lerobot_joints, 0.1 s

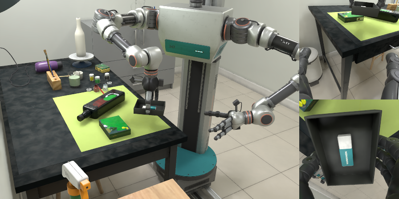R joints 97 12 -110 85 -81 73 49, 512 -1 110, 0 -1 -100, -93 -37 0, 90, tips 0 -58 145, 23 50 147, 0 50 146, -23 50 146. L joints 65 80 -123 120 42 34 94, 442 266 72, 45 -87 -17, -89 -46 0, 126, tips 0 76 145, 23 -103 129, 0 -74 147, -23 -103 129. Torso joints 637. Base. Camera 1539 576 716, -78 -44 -44, -50 86 2
{"right_j1.pos": 96.7, "right_j2.pos": 12.0, "right_j3.pos": -109.7, "right_j4.pos": 85.0, "right_j5.pos": -81.5, "right_j6.pos": 72.9, "right_j7.pos": 48.8, "right_grip.pos": 72, "right_thumb_x.pos": 0.0, "right_thumb_y.pos": -57.7, "right_thumb_z.pos": 144.9, "right_index_x.pos": 23.0, "right_index_y.pos": 50.1, "right_index_z.pos": 146.6, "right_middle_x.pos": 0.0, "right_middle_y.pos": 50.2, "right_middle_z.pos": 146.4, "right_ring_x.pos": -23.0, "right_ring_y.pos": 50.1, "right_ring_z.pos": 146.3, "left_j1.pos": 64.6, "left_j2.pos": 79.9, "left_j3.pos": -122.6, "left_j4.pos": 120.5, "left_j5.pos": 42.2, "left_j6.pos": 33.8, "left_j7.pos": 93.8, "left_grip.pos": 100, "left_thumb_x.pos": 0.0, "left_thumb_y.pos": 75.5, "left_thumb_z.pos": 145.0, "left_index_x.pos": 23.0, "left_index_y.pos": -102.9, "left_index_z.pos": 128.9, "left_middle_x.pos": 0.0, "left_middle_y.pos": -74.1, "left_middle_z.pos": 146.6, "left_ring_x.pos": -23.0, "left_ring_y.pos": -102.9, "left_ring_z.pos": 128.9, "t1.pos": 637.4, "forward.pos": 0.0, "left.pos": 0.0, "turn_left.pos": 0.0}

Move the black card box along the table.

{"right_j1.pos": 95.1, "right_j2.pos": 4.1, "right_j3.pos": -108.3, "right_j4.pos": 77.7, "right_j5.pos": -81.1, "right_j6.pos": 73.6, "right_j7.pos": 45.9, "right_grip.pos": 60, "right_thumb_x.pos": 0.0, "right_thumb_y.pos": -38.9, "right_thumb_z.pos": 145.7, "right_index_x.pos": 23.0, "right_index_y.pos": 39.2, "right_index_z.pos": 146.6, "right_middle_x.pos": 0.0, "right_middle_y.pos": 40.4, "right_middle_z.pos": 146.5, "right_ring_x.pos": -23.0, "right_ring_y.pos": 39.1, "right_ring_z.pos": 146.3, "left_j1.pos": 64.6, "left_j2.pos": 80.0, "left_j3.pos": -122.6, "left_j4.pos": 120.5, "left_j5.pos": 42.2, "left_j6.pos": 33.7, "left_j7.pos": 93.7, "left_grip.pos": 100, "left_thumb_x.pos": 0.0, "left_thumb_y.pos": 75.7, "left_thumb_z.pos": 144.9, "left_index_x.pos": 23.0, "left_index_y.pos": -102.2, "left_index_z.pos": 128.7, "left_middle_x.pos": 0.0, "left_middle_y.pos": -74.0, "left_middle_z.pos": 146.6, "left_ring_x.pos": -23.0, "left_ring_y.pos": -102.1, "left_ring_z.pos": 128.7, "t1.pos": 637.3, "forward.pos": -0.1, "left.pos": 0.0, "turn_left.pos": 0.0}
